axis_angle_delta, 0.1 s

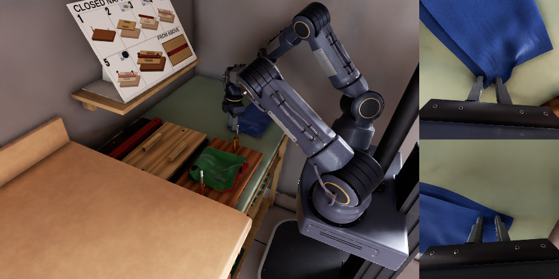R 475 -350 15, 8 3 -100, 34 -94 0, 22. L 500 -110 14, -1 0 -100, -71 71 1, 24. Base. Camera 161 797 680, 35 -71 -61, -89 -45 1

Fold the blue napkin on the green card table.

right position: 0.0 -0.1 1.5; rotation: 0.19 0.84 -0.51 0.1; gripper: 2.2
left position: 0.0 -0.1 1.5; rotation: -0.23 -0.93 0.28 0.1; gripper: 2.4
base: 0.0 0.0 0.0
